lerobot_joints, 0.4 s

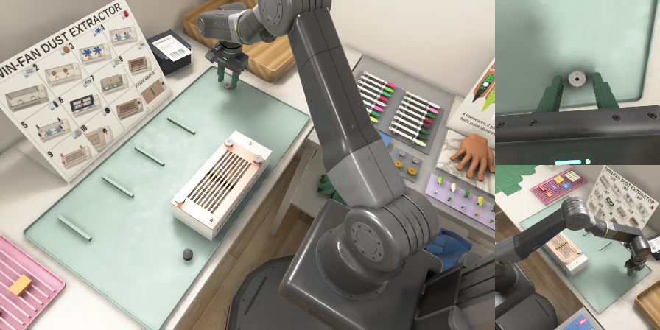R joints 28 68 51 0 61 -114, 624 -368 32, 0 0 -100, 100 -5 0, 41. Torso joints 470. Base. Camera 205 380 790, 21 -54 -82, -85 -51 12
{"j1.pos": 27.5, "j2.pos": 68.0, "j3.pos": 51.5, "j4.pos": -0.2, "j5.pos": 60.5, "j6.pos": -114.3, "grip.pos": 37, "t1.pos": 469.6, "forward.pos": 0.0, "left.pos": 0.0, "turn_left.pos": 0.0}

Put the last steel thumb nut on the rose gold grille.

{"j1.pos": 27.6, "j2.pos": 69.1, "j3.pos": 51.3, "j4.pos": -0.2, "j5.pos": 59.6, "j6.pos": -114.3, "grip.pos": 8, "t1.pos": 469.6, "forward.pos": 0.2, "left.pos": 0.0, "turn_left.pos": 0.0}
